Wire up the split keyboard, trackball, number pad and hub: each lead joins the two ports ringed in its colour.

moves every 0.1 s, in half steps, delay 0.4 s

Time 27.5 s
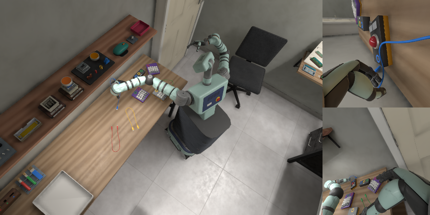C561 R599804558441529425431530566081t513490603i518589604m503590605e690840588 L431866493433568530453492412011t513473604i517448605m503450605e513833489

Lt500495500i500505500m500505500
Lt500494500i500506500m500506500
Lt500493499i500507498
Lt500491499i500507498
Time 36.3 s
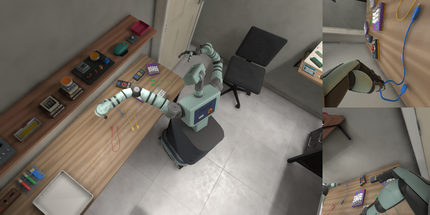C561 R579804529441529425431530566081t513490603i518589604m503590605e670840559 L421854439448578535444500417000t515465606i519458605m505462606e488812447

L501536452496504493500
L501538457495502496500
L502538461496502498500
L501532468496504498500
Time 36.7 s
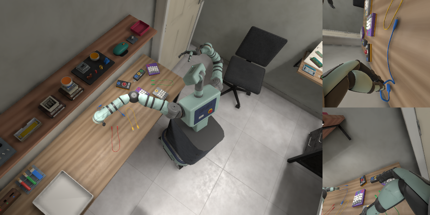C561 R580804529441529425431530566081t513490603i518589604m503590605e670840559 L421862428453581535441500419000t515465606i519458605m505462606e484816437

L501520478
L501510487499502498500i497512495
L503502493499500498500t499488495i498507497m499501498
L503498498t498502498i499495500m499490500
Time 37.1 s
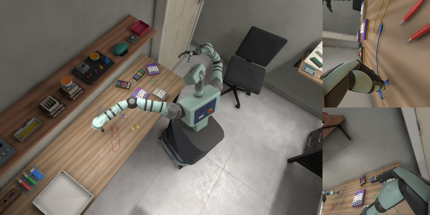C561 R579804529441529425431530566081t513490603i518589604m503590605e670840559 L421871418457584534439500421000t515465606i519458605m505462606e482823428

Lt497512499i500489500m499484500
Lt498514499i499485500m499484501
Lt498513499i499484499m499486500
Lt500506500i499491499m499494500
